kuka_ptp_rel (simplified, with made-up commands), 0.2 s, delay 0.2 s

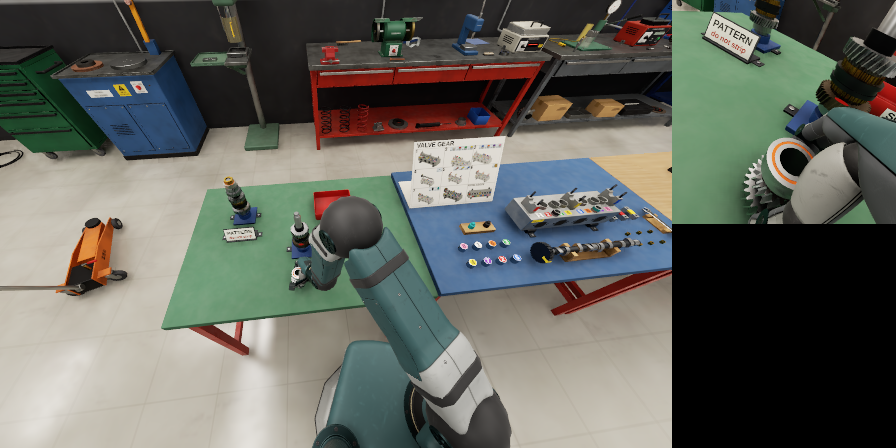R joints -55 52 118 -32 31, 335 449 22, -17 29 -94, 86 51 0, 51, tips 15 10 125, 22 76 125, 4 76 126. Torso joints 696. Base. Camera 12 197 841, 59 19 -79, 30 -95 0

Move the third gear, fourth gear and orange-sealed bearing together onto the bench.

GRIP(58.6)
SET_thumb({thumb_x -0.2, thumb_y -8.8, thumb_z 0.3})
SET_index({index_x 0.3, index_y 7.4, index_z 0.5})
SET_middle({middle_x 0.0, middle_y 5.6, middle_z 0.8})
